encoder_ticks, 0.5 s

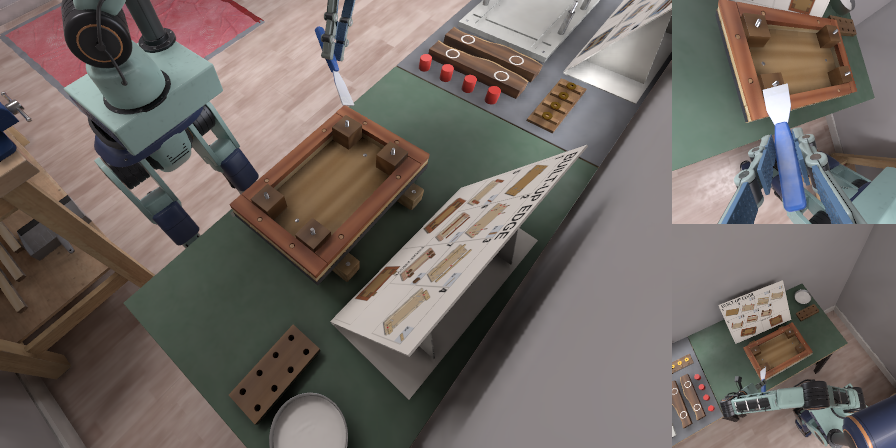R joints -65 34 -2 88 -25 86 69, 335 326 204, 21 -58 -79, -3 -81 58, 25. Torso joints 389. Base. Camera 821 -193 706, -35 34 -87, 76 65 -5
1312,2438,2022,3045,1759,3028,2827,25,389,0,0,2048

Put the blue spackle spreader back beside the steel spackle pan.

1400,2289,1965,3280,1660,2799,2807,0,389,0,0,2048
